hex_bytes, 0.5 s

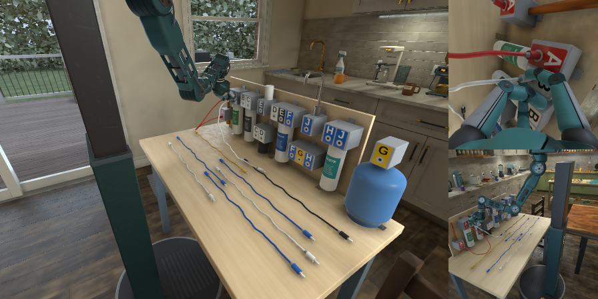R 34 330 1225, 45 74 49, 80 -58 13, 22, tips 0 29 107, 11 6 151, -14 8 152. Base. Camera 579, 0 46 89, 100 0 0

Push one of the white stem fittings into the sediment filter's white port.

807821817800800800F48800800800800800800800800800800800800
